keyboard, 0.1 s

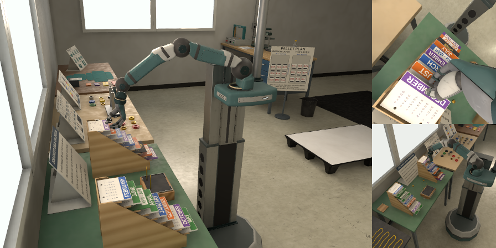R -400 654 1554, -73 66 -17, 63 75 19, 14, tips 15 32 125, 21 62 126, 4 61 125. Base. Camera 1750, 1 38 92, 100 -2 0

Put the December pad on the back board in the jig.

> a4 s1
